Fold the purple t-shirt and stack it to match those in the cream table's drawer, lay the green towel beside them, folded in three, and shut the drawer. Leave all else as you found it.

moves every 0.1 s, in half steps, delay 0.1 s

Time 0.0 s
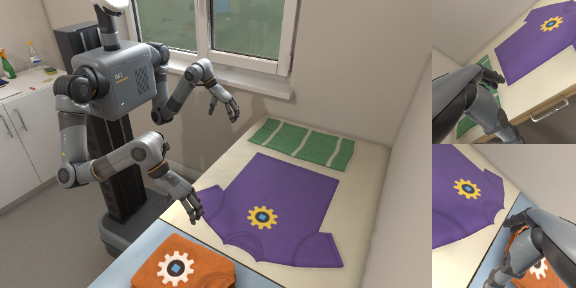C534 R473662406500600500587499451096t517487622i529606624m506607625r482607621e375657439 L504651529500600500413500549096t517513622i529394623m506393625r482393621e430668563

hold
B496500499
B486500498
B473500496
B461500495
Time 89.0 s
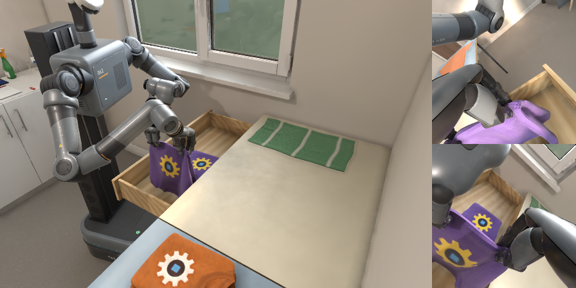C534 R466660478499600499548501588002t516532624i524549625m506552625r487548621e378646434 L435661491500600499548501588001t515468623i524451625m506450624r487452621e449644595

R517526513496500502500 L517526513496500502500
R518524516496500502500 L518526516496500502500
R519524519494500501500 L519526519494500501500
R518524521 L518524521
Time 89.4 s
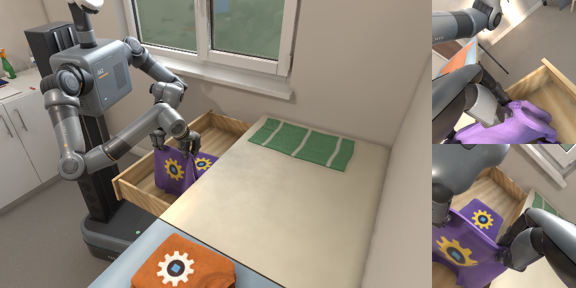C534 R470666480497600496548505588002t516532624i524549625m506552625r487548621e382647436 L439667494498600495548505588001t515467623i524451625m506450624r487452621e446647600

R517522522496500500500 L517522522496500502500
R516524524494500501500 L516522524495500504500
R516524524494500501500 L516524524495500504500
R516522524494502501500 L516524524496500502500
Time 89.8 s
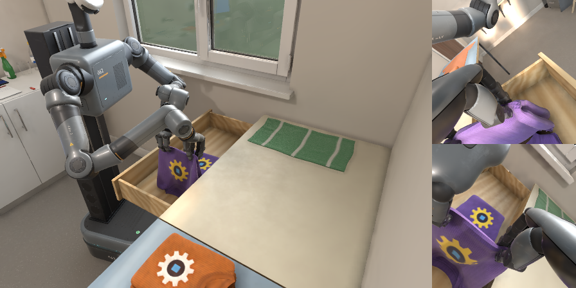C534 R474672485496600492548509588002t516532624i524549625m506552625r487548621e386647439 L442672499496600492548509587001t515467623i524451625m506450625r487452621e443648607

R514522526493502500500 L516524524493500503500
R514524526493500500500 L514524526493500503500
R514524526493500500500 L514522526495500504500
R516524524493500500500 L517522525495500504500
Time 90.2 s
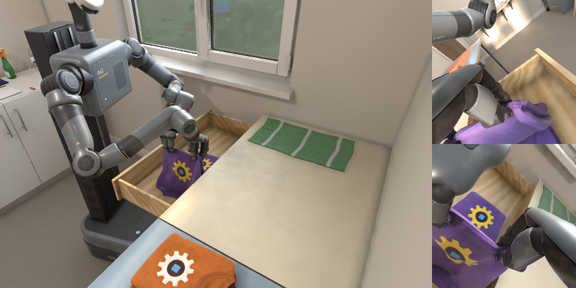C534 R477677490495599487548513587002t516532624i524549625m506552625r487548621e390648442 L446678504494599487547514587001t515467623i524450625m506450625r487452621e439648614

R516522524493500500500 L516524524493500503500
R514522526494500501500 L514524526494500501500
R513522527494500501500 L514522526496500502500
R514522526493500500500 L514522526495500504500
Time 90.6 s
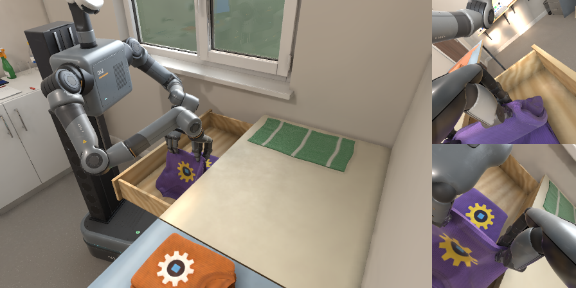C534 R480682496494598483548518586002t516532624i524549625m506552625r487548621e395648446 L449683509492598483547519586001t515467623i524450625m506450625r487452621e436648619

R514524526493500500500 L514524526495500504500
R514522526493500500500 L516524524493500503500
R516522527493500500500 L514524526493500503500
R514522526493500500500 L516522527495500504500
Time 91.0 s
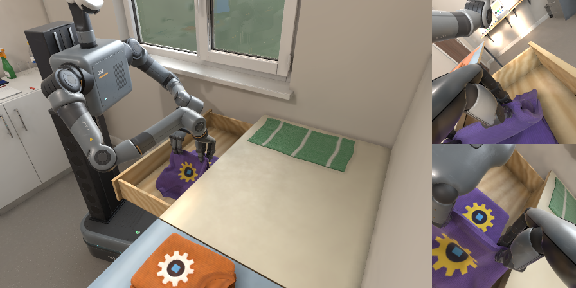C534 R483687501494597477548523585002t516532624i524549624m506552625r487548621e399648450 L452688515489597479546523585001t515467623i524450625m506449625r487452621e433648623

R513522527494500501500 L516520527495500504500
R514522526494500501500 L514522526493500503500
R514520526493500500500 L513522527493500503500
R513522527493500500500 L513522527495500504500
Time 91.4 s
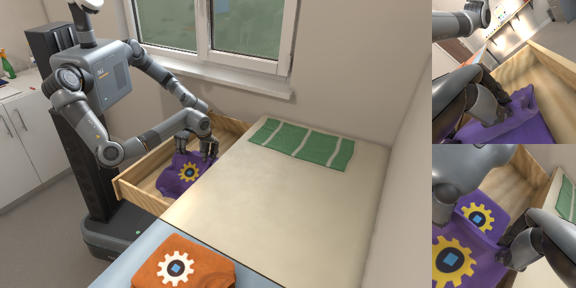C534 R487692507493596473548528583002t516532624i524549624m506552625r487548621e404648455 L456693520487596475546528584001t515467623i524450625m506449625r487452621e430648627

R515522529493502500500 L516520527496500502500
R515520529493500500500 L514522526496500502500
R515520529494500501500 L514522526493500503500
R514520526494500501500 L515520529493500503500
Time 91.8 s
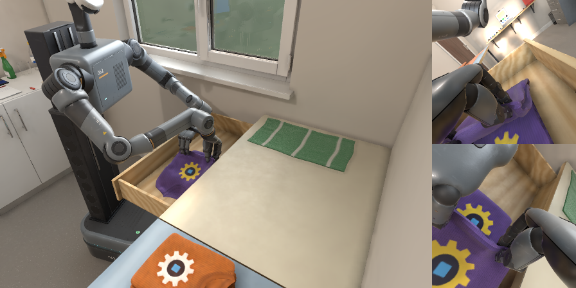C534 R490697513492594467548532582002t516532624i524549624m506552625r487548621e409647461 L459697526485595471545532583001t515467623i524450625m506449625r487452621e428648629

R515520529493500500500e524486525 L515520529495500504500
R517518530492500502500e531478522 L515518529495500504500
R515518529493502503500e531480527 L515518529493502503500
R515518529494502501500 L517518530493500503500
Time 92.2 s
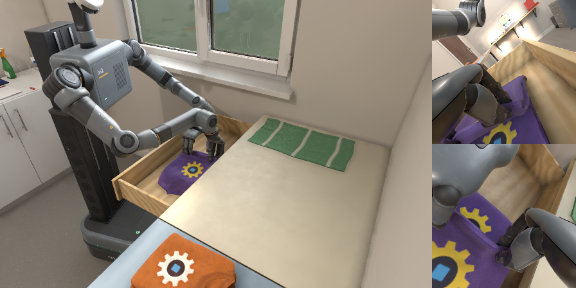C534 R493701519490592462548538579002t516532624i524549624m506552625r487548621e414644467 L462702532482593467544538582001t515467623i524450625m506449625r487452621e426648630

R515516529493500500500 L517518530493500503500
R517516530492500502500 L517518530495500504500
R516514531493500503500 L515516529495500504500
R516514531494500501500 L515514529493500503500
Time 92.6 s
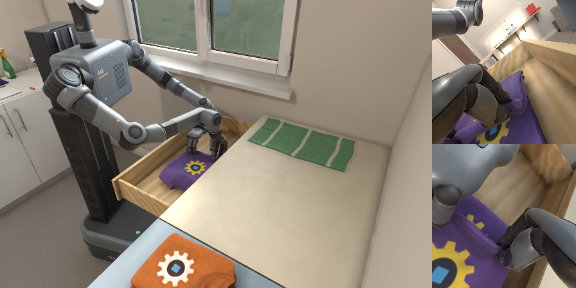C534 R497705525489590457548543577002t516532624i524549624m506551625r487548621e420641476 L465706539480591462543542580001t515467623i524450625m506449625r487452621e425649630

R513514527494500501500 L513512527493500503500
R513510525496500502500e519476541 L513510525495500504500
R509506520e518478528 L510508518
R507504512497502501500e510484518 L509506513
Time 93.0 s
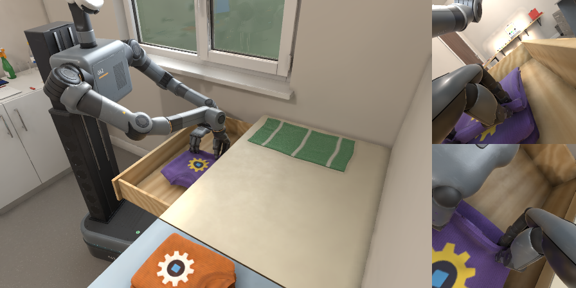C534 R500708531487588454547547575002t516532624i524549624m506551625r487548621e424636486 L468708544478588458542547577001t515467623i524450625m506449625r487452621e425649630

R503502507e505490510 L503504507500502500500
hold
L502502501500500500500
hold
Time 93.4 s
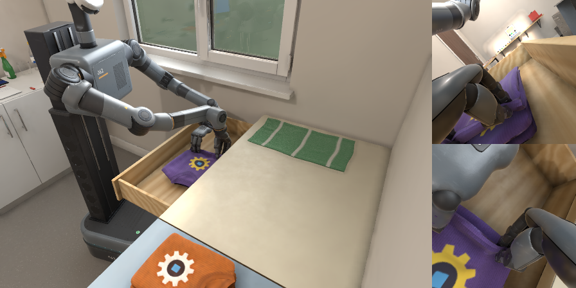C534 R500708533486587453548548574002t516532624i524549624m506551625r487548621e425634489 L469709546477588458542548577001t515467623i524450625m506449625r487452621e425649629

hold
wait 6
R496488495504498498500e499502471 L495492497504500498500
R491476492508498495500e500502441 L488478492509500496500
R484464485510498495500 L483464487512500496500
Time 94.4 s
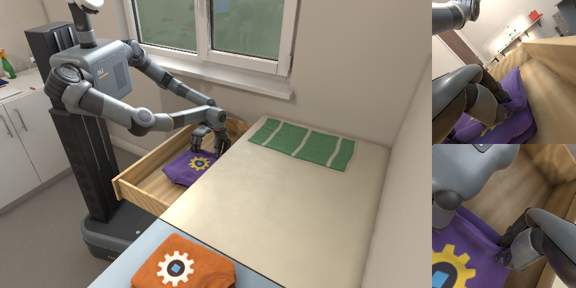C534 R500707532487588454547547575002t516532624i524549624m506551625r487548621e425634486 L469708546478588458542547577001t515467623i524450625m506449625r487452621e425649630

R479454482512498496500 L479454484513500494500
R480450480512500496500 L477450483512500493500
R481450481512500496500 L477450483509500494500
R480450480513500499500 L480450483510502495500
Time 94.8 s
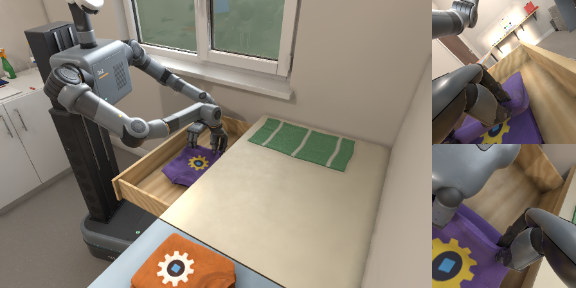C534 R496698529491592461548538579002t516532624i524549624m506552625r487548621e422636471 L465699543482593467544538581001t515467623i524450625m506449625r487452621e425645635

R480450480513500499500 L481450481510502495500
R480452480511500498500 L480450483510500495500
R481450481511500498500 L480450483510500495500
R481450481513500499500 L480450483510502495500
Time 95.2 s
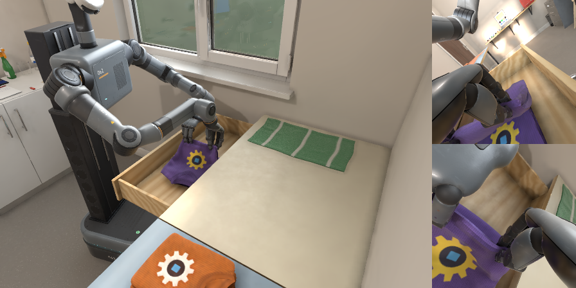C534 R492688525494595470549529582002t516532624i524549624m506552625r487548621e418638460 L461688539486596474546530584001t515467623i524450625m506449625r487452621e426641638

R481452481513500499500 L480452483510502495500
R482452479511500498500 L483452482509502494500
R484450480511500498500 L483452482509502494500
R484450480511500498500 L483450482510502495500
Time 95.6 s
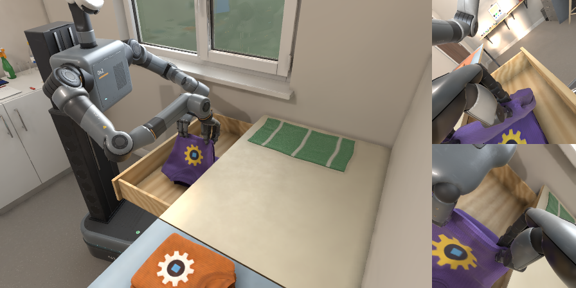C534 R488677521496598479549520585002t516532624i524549624m506552625r487548621e413638452 L457678536490598482548521585001t515467623i524450625m506449625r487452621e430638638

R485450479510500499500 L486450481510502495500
R485450479510502499500 L486450481508500495500
R485450479511502498500 L486450481508500495500
R484450480511500498500 L486450481510502495500
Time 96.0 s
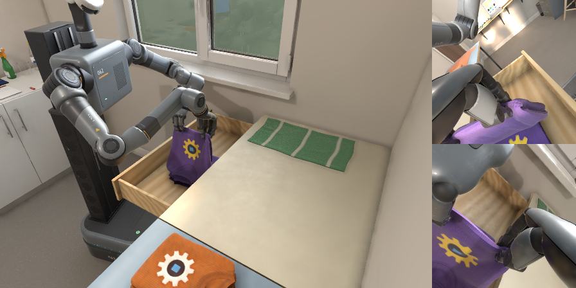C534 R484666517497599488550512586002t516532624i524549624m506552626r487548621e409637446 L454667532494599489549513586001t515467623i524450625m506449625r487452621e435635636

R486450481510500499500 L484448480509502494500
R487452480510500499500m500485492 L486450481509502494500
R487450480511500498500 L487450483508502495500
R490448482508502498500 L489448484507500497500
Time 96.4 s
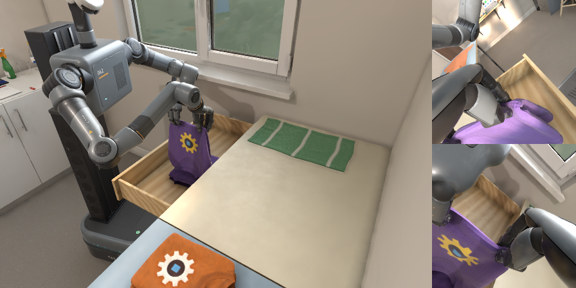C534 R481655513499600496551504586002t516532624i524549624m506552626r487548621e405636441 L451656528498600496551504586001t515467623i524450625m506449625r487452621e443632631

R492448486506502499500 L492448486507500497500
R496448488 L496448488
R500446488 L499448490500502500500
R502444489 L503446492
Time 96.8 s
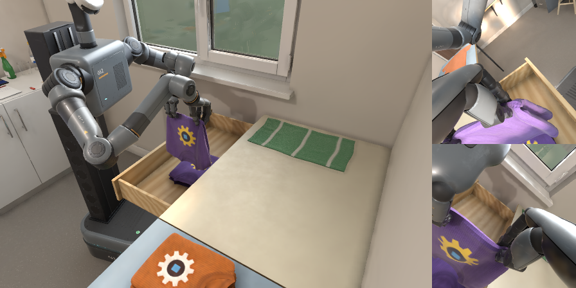C534 R480644509501600500552499586002t516532624i524549624m506552626r487548621e405634438 L449644525500600500551500586001t515467623i524450625m506449625r487452621e450628625

R501446491502502501500 L503446492500502500500
R501452491 L503452492
R503458492 L502458494
R502468494 L500468496500502500500
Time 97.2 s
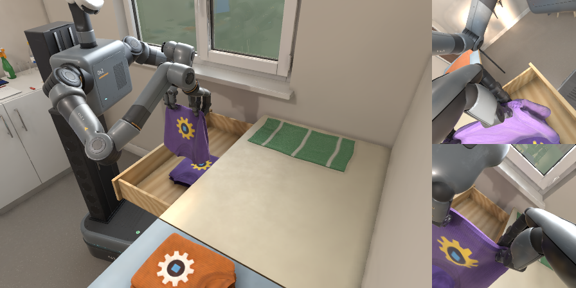C534 R480632507500600501552499585002t516532624i524549624m506552626r487548621e408629437 L450633523500600500552500585001t515467623i524450625m506449625r487452621e455624621

R500478496 L501478498
R499490497 L501488498
R500496500
hold
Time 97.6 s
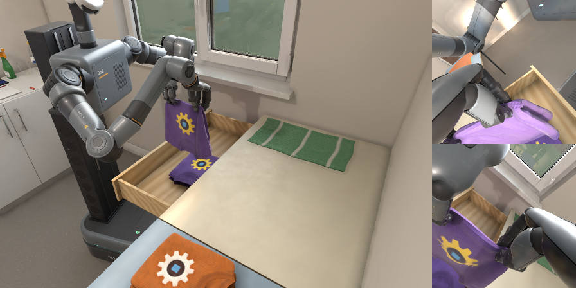C534 R480627506500600501552499585002t516532624i524549624m506552626r487548621e409626437 L450628522500600500553500585001t515467623i524450625m506449625r487452621e457622619

hold
hold
hold
hold
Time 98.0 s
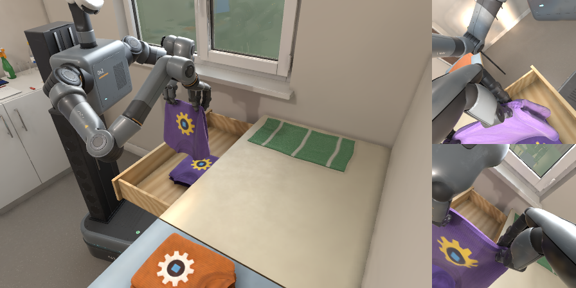C534 R480627506500600501552499585002t516532624i524549624m506552626r487548621e410626437 L450628522500600500553500585001t515467623i524450625m506449625r487452621e457622619

hold
hold
hold
hold
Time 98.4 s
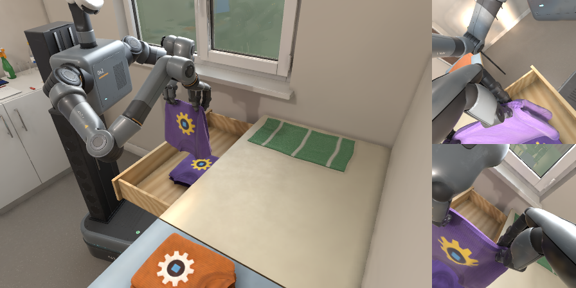C534 R480627506500600501552499585002t516532624i524549624m506552626r487548621e410626437 L450628522500600500553500585001t515467623i524450625m506449625r487452621e457622619

hold
hold
hold
hold
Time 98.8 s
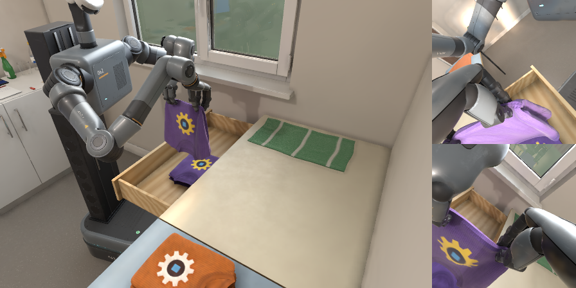C534 R480627506500600501552499585002t516532624i524549624m506552626r487548621e410626437 L450628522500600500553500585001t515467623i524450625m506449625r487452621e457622619

hold
hold
hold
hold
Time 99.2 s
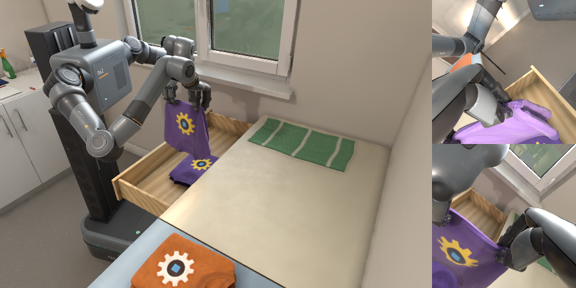C534 R480627506500600501552499585002t516532624i524549624m506552626r487548621e410626437 L450628522500600500553500585001t515467623i524450625m506449625r487452621e457622619

hold
hold
hold
hold
hold
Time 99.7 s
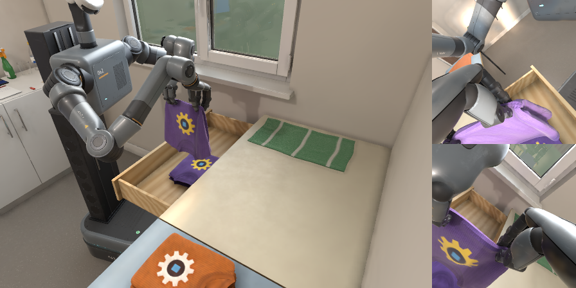C534 R480627506500600501552499585002t516532624i524549624m506552626r487548621e410626437 L450628522500600500553500585001t515467623i524450625m506449625r487452621e457622619

hold
hold
B503500500
B513500500
B528500500
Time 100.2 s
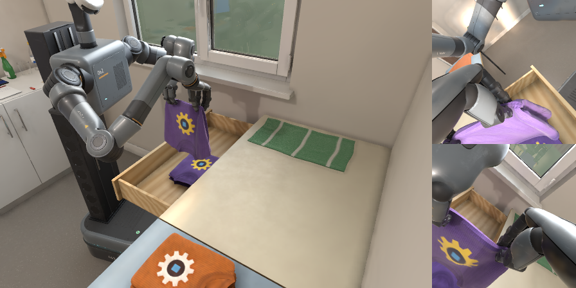C534 R480627506500600501552499585002t516532624i524549624m506552626r487548621e410626437 L450628522500600500553500585001t515467623i524450625m506449625r487452621e457622619

B542500500
B551500500
B553500500
B549500499
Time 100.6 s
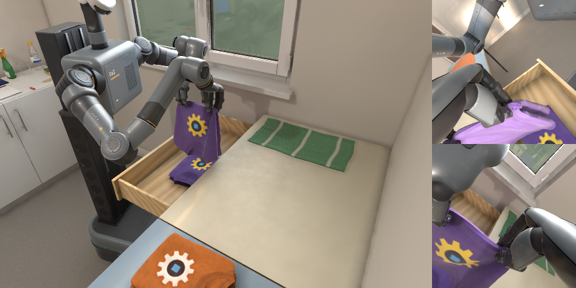C534 R496627502500600501553499585002t516532624i524549624m506552626r487548621e426626432 L466628518500600500553500585001t515467623i524450625m506449625r487452621e473622614

B539500499
B525500500
hold
hold
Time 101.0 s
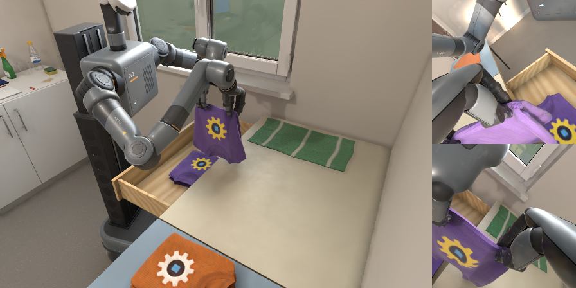C534 R514628496500600501553499585002t516532624i524549624m506552626r487548621e442626427 L483628512500600500553500585001t515467623i524450625m506449625r487452621e489622609

L491496504
hold
hold
hold
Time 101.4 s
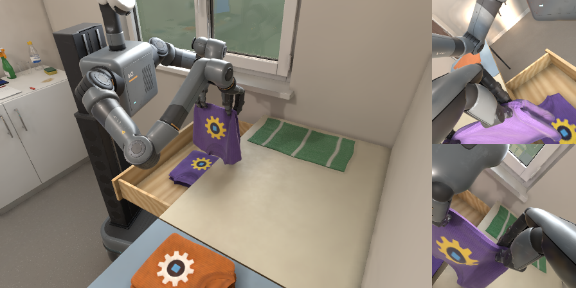C534 R512627497500600501552499585002t516532624i524549624m506552626r487548621e442626427 L482628513500600500553500585001t515467623i524450625m506449625r487452621e489622609

hold
hold
hold
R503500499 L503500499
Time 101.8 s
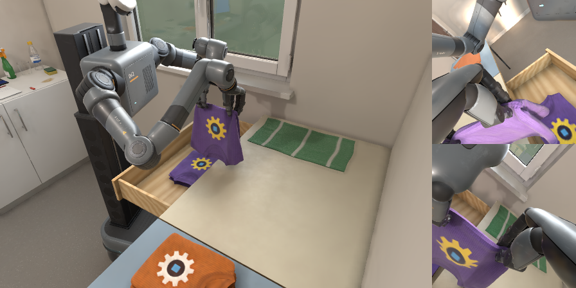C534 R513627497500600501553499585002t516532624i524549624m506552626r487548621e442626427 L482628513500600500553500585001t515467623i524450625m506449625r487452621e489622609

R510500495 L510500495
R518500490 L516500489
R527500484 L525500483
R535500479 L535500479
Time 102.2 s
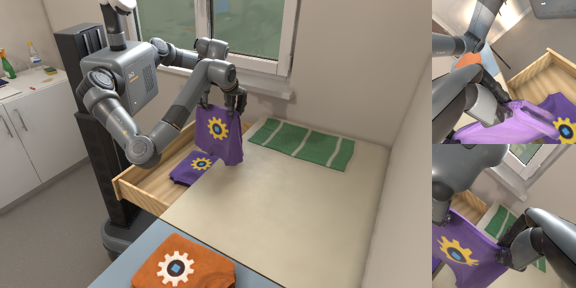C534 R515627496500600501552499585002t516532624i524549624m506552626r487548621e443626427 L484628511500600500553500585001t515467623i524450625m506449625r487452621e490621608

R538500477 L538500477
R538500477 L538500477
R536500478 L538500477
R536500478 L537498476
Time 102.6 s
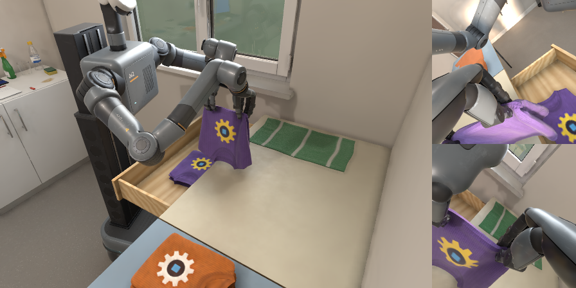C534 R523627491500600501552499585002t516532624i524549624m506552626r487548621e445623428 L492628507500600500553500585001t515467623i524450625m506449625r487452621e493620603

R537498479 L536500478
R537500479 L537500479
R538500477 L537498479
R538500477 L537498479
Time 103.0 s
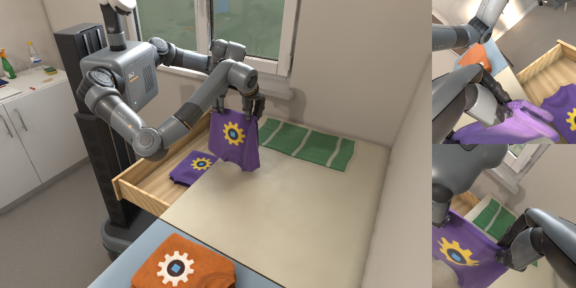C534 R531627486500600501552500585002t516532624i524549624m506552626r487548621e449620430 L501628502500600500553500585001t515467623i524450625m506449625r487452621e495619597

R537498479 L536500478
R537500479498502499500 L537500476
R537500479 L537500476
R537500479 L537500479
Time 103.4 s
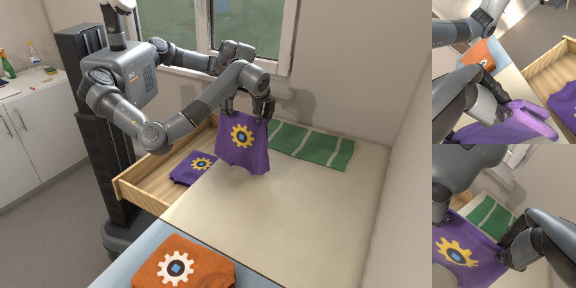C534 R539628481499600500553500585002t516532624i524549624m506552626r487548621e453617433 L509628497500600500553500585001t515467623i524450625m506449625r487452621e497617591

R531506482 L532506480
R526514486 L527514484
R517526487 L518524490
R510534492 L512534493
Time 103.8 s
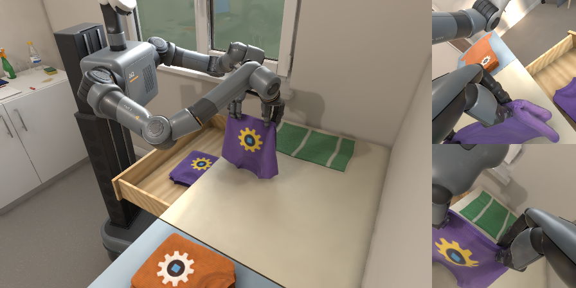C534 R547629477500600500553500585002t516532624i524549624m506552626r487548621e456614436 L516630492500600500553500585001t515467623i524450625m506449625r487452621e498615585

R506540494 L504540493
R501538491 L501538491
R494532484502500497500 L494532484502500497500
R487526475503500495500 L486528477
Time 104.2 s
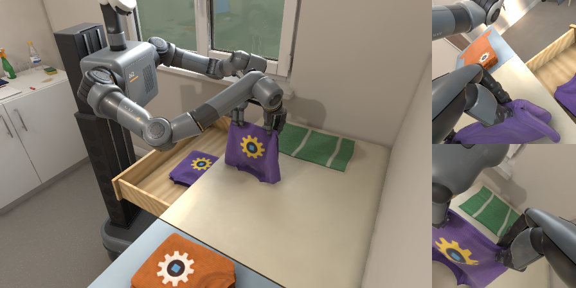C534 R548637475500600500553500585002t516532624i524549624m506552626r487548621e455616436 L518638491500600500553500585001t515467623i524450625m506449625r487452621e497618585

R482524469505500496500 L481522471505500496500
R478522467507500497500 L478522467507500497500
R478522467507500497500 L480522468505500496500
R480524468504500498500 L480524468505500496500
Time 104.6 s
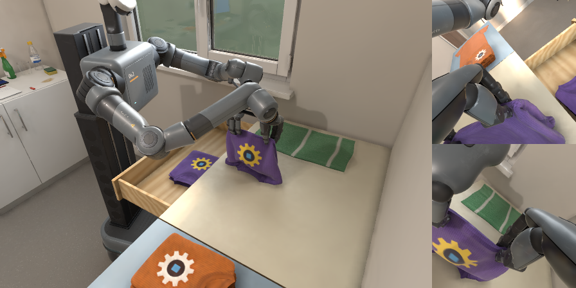C534 R545643469503600504553495585002t516532624i524549624m506552626r487548621e449622432 L515643485502600504553496585001t515467623i524450625m506449625r487452621e497619580

R482524469504500498500 L481524471505500496500
R481526471507500497500 L479524470505500496500
R479528470507500497500 L479526470505500496500
R479526470507500497500 L482528469505500496500
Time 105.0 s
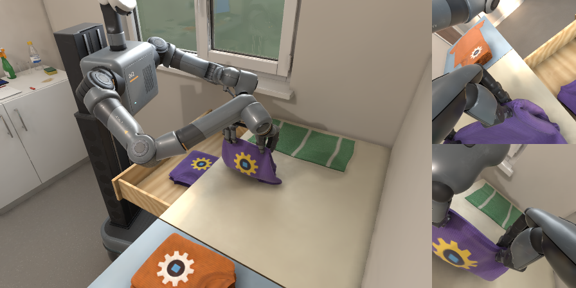C534 R541648463505600508553491584002t516532624i524549625m506552626r487548621e443626428 L510649478505600508553491585001t515467623i524450625m506449625r487452621e497620575

R481530471505500496500 L482530472505500496500
R482530472505500496500 L483530475506500494500
R483532475507500497500 L483530475506500494500
R486532474507500497500 L483532475505500496500
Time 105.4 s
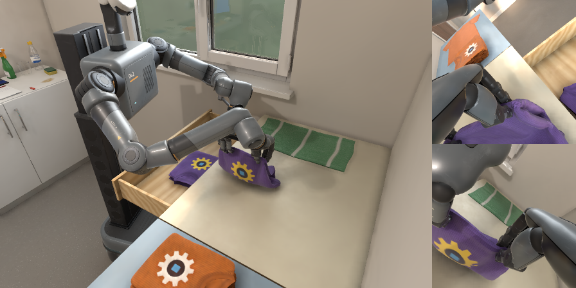C534 R537655457508599512552486584002t516532624i524549625m506552626r487548621e437631425 L507655472508599512552486584001t515467623i524450625m506449625r487452621e496621569

R484534473505500496500 L483534475505500496500
R483534475505500496500 L483532475505500496500
R483532475505500496500 L484534476505500496500
R484534476505500496500 L484534476505500496500
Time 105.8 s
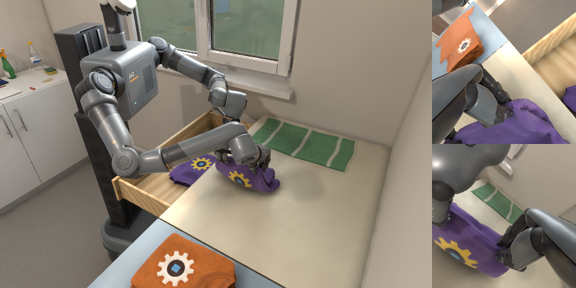C534 R534662451510598516552481583002t516533624i524549625m506552626r487548621e431634424 L503663466510598516552481583001t515467623i524450625m506449625r487452621e494622563

R485536479507500497500 L486534477505500496500
R485536479507500497500 L485536479505500496500
R487536480505500496500 L487536480505500496500
R487536480505500496500 L487536480505500496500
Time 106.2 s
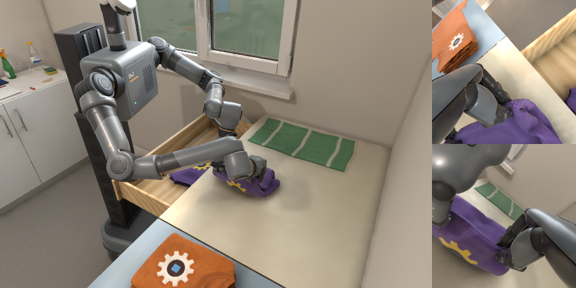C534 R530670446513597521551476582002t516533624i524549625m506552626r487548621e427638424 L500671461513597520551476583001t515467623i524450625m506449625r487452621e491623557

R488534481504500498500 L488532481505500496500
R491530485504500498500 L491528485505500496500
R493522488504500498500 L492522490
R494514491 L494514494501500498500
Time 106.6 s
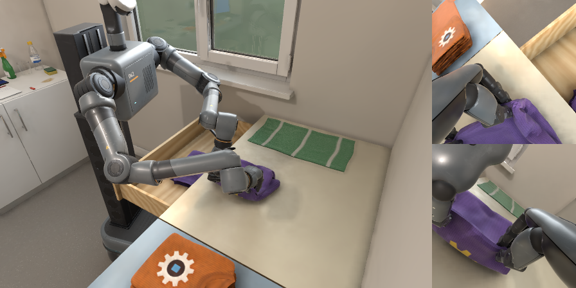C534 R528677442515596524551471581002t516533624i524549625m506552626r487548621e424640424 L498678457515596524550471581001t515467623i524450625m506449625r487452621e489624551

L498508496
L498502499
hold
hold
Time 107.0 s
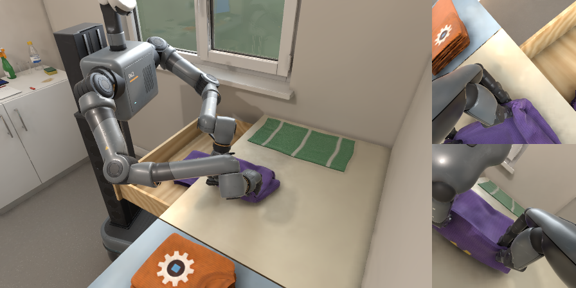C534 R527679441516596525551471581002t516533624i524549625m506552626r487548621e424641425 L497680456516596525550471581001t515467623i524450625m506449625r487452621e488625549

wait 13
Rt506539481i498478488m500486492r500501500 Lt506463482i498522488m500511494r500499500
Rt504522491i500494496m500499496r499509501 L500498500t504479492i500505497m500498498r499491501
R498498499t502497499i501515501m500511498r498519501 Lt502503499i502483501m500484500r498481501
R498496499t501484500i502523500m500522499r497530501 L498496499t501516500i502474501m500473501r498473500
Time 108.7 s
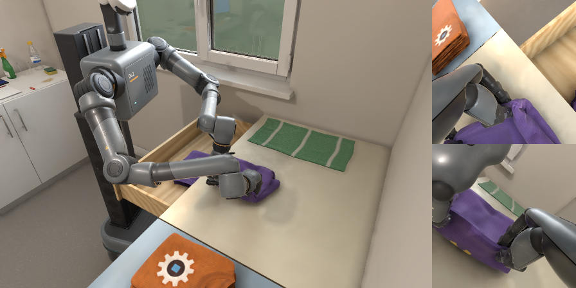C534 R527679441516596525551471581002t516533623i524551625m506553626r487550621e424641425 L497680456516596525550471581001t515466623i524449625m506448625r487450621e488625550

R498496499t501479501i502522500m500520500r498520499 L498496499t501522501i502479500m500477500r498479500
R498496499i502518499m500516500 L499494497i501485498m500487499r499489499
R499494497t500494500i501507499m500506499r500502499 L499494497t500507500i501495499m500497499r500496499
R499490497i500502500m500501500 L498492499t500501500
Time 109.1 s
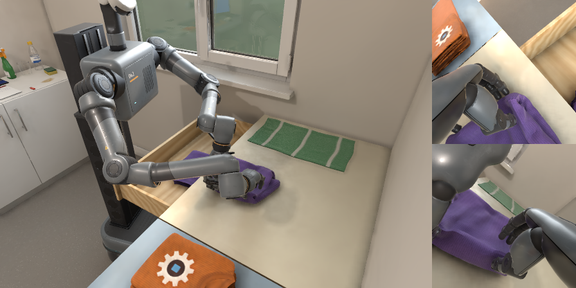C534 R527678441516596525551471581042t517517624i526575625m506576625r485576621e423640424 L497679456516596525550471581043t517483623i526425625m506423625r485424622e488624549

R497482498497500501500 L499482502496500502500t500498500
R496472500492500505500t500501500e498484485 L503468507492500505500
R493462500490500508500 L505456515489500510500e518492531
R490454501487500509500 L509448520486502510500
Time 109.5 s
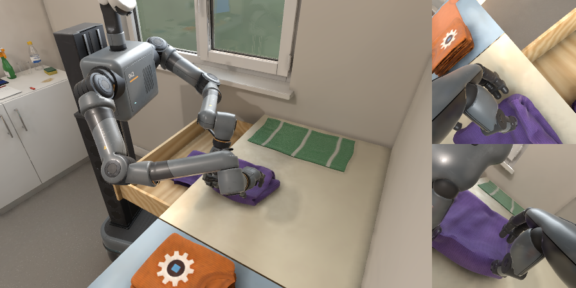C534 R526675440514596522551474582044t517516623i526577625m506577625r485577621e423639422 L497675456514596522551474582045t517484623i526423625m506423624r485423621e489624551

R483456504485498509500 L517452525487502509500
R477462507487498509500 L522464533490500508500
R469470511488500507500 L529476540491500506500
R463478517488500507500 L536486544494500506500
